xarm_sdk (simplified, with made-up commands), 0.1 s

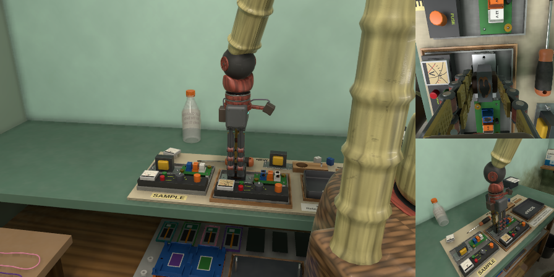R 568 135 943, 0 -1 -100, 92 -38 0, 39. Base. Camera -277 392 1375, 91 -19 -37, -21 -98 -1
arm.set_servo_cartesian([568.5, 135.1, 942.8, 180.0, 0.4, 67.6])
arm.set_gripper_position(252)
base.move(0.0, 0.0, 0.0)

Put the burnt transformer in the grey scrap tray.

arm.set_servo_cartesian([569.3, 135.3, 948.7, 180.0, 0.4, 67.7])
arm.set_gripper_position(187)
base.move(0.1, 0.1, 0.0)
